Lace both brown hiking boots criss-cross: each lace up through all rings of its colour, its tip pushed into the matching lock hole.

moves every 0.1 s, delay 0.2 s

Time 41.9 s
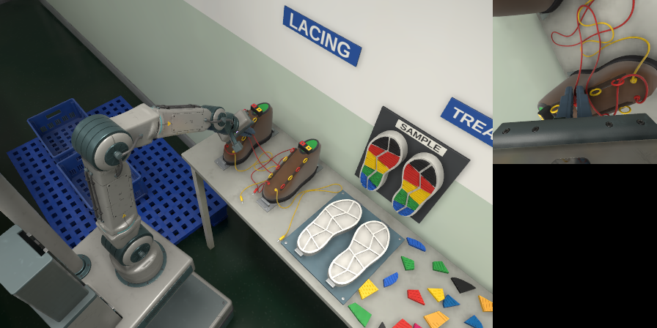C553 R506732454550575544427563475007e426646368

hold
hold
R498498503494492495500
R494496508486480488500
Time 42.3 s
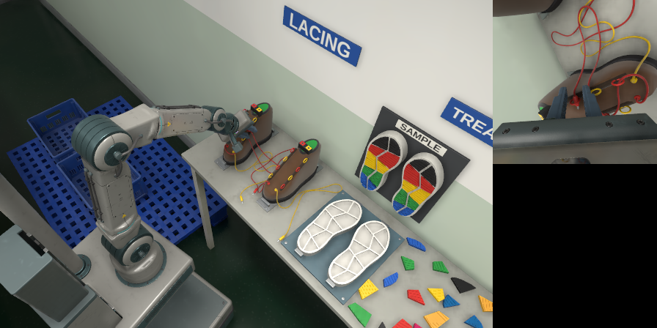C553 R506732454550575544427563476025e426646368

R491497512486480488500
R491501512493490494500
R493502510
R497501504500500500475
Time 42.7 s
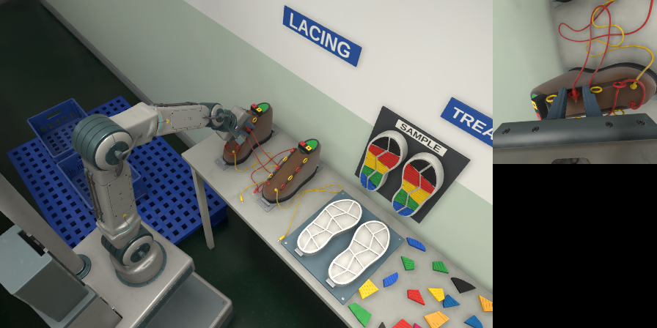C553 R504731457550575544443566451025e426646369

hold
hold
R500501500
R500501500500500500500
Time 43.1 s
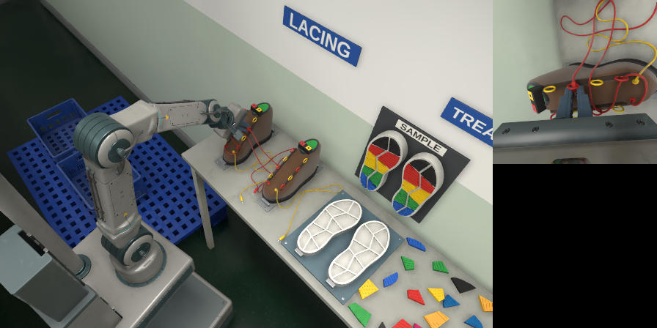C553 R503731459550575544444566450006e426646369

hold
hold
R494499505
R487497509499499500500
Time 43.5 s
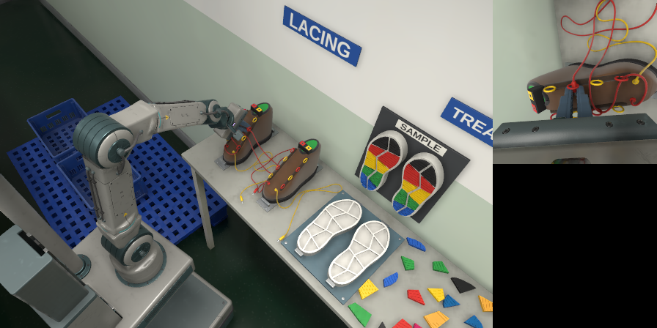C553 R503731459550575544444566450007e426646369

R484490502493493499500
R483485490487487498500
R479490480482481499500
R473501475479476499500
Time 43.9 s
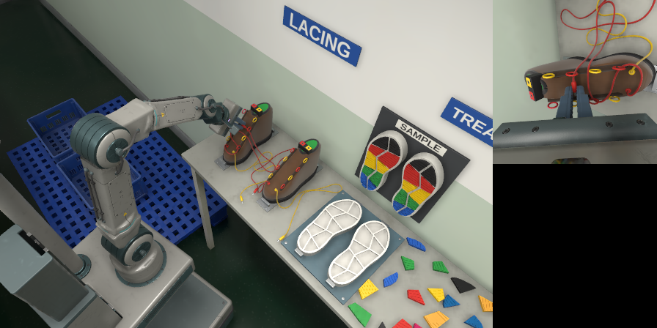C553 R497728459547578541450562439007e424646367

R471515472477472500500
R471523470476470501500
R471528470477468502500
R471528469479466503500
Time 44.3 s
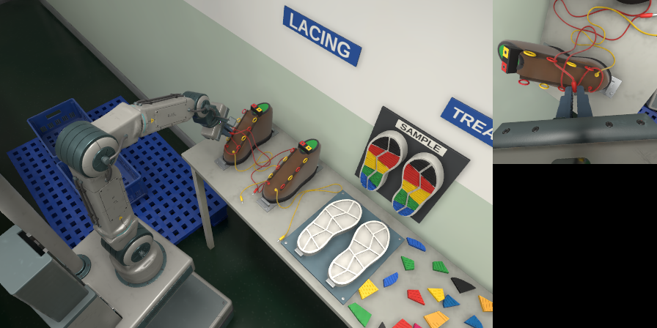C553 R484732448533590529481537409007e420645362

R471529469480465504500
R472530471481465506500
R473533474483465508500
R477535477485466509500
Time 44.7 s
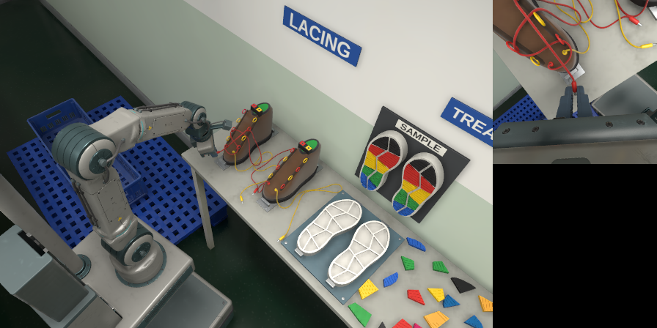C553 R472744435516598514528509405007e419645361

R485532485489472508500
R494526494493480506500
R504519503497489503500
R511513510
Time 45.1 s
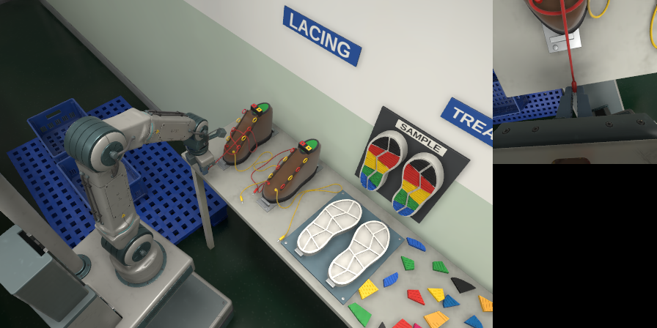C553 R465758429501600501564500423007e425646369

R509507508500500500500
R504502503500500500510
R501499500500500499508
hold
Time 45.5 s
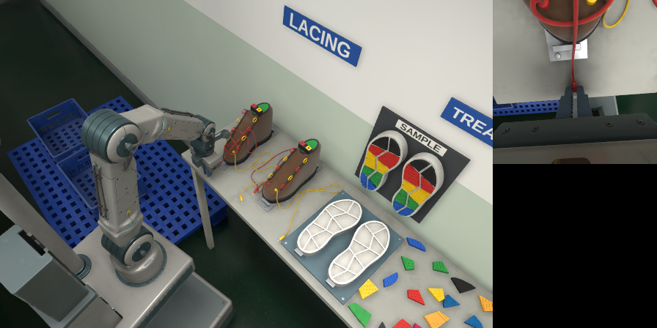C553 R468762431500600500567500425015e429647374

hold
R501500501
R509500509
R517500516
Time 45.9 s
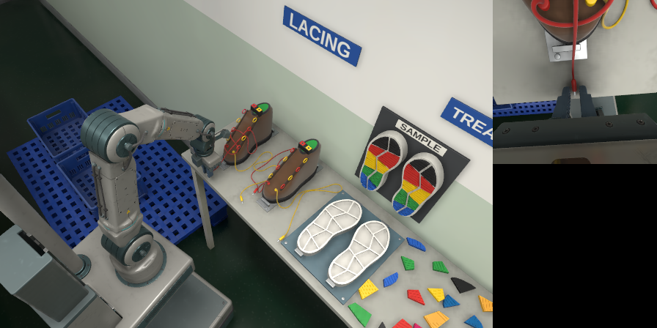C553 R468761432501600500567499425015e429647374

R514502513
R506504505
hold
R500501500
